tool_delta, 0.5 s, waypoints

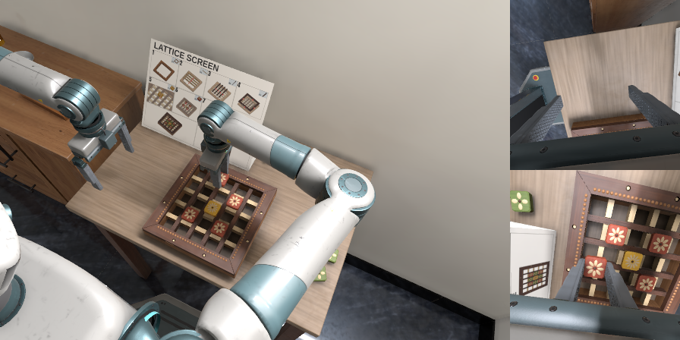R -55 856 521, 1 100 0, -38 0 -93, 39. L -351 801 514, 0 100 0, 42 0 91, 128. Base. Camera 940, 5 84 54, 100 -5 0

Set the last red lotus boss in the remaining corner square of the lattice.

R467532525500499505490 L500500500 B500500500
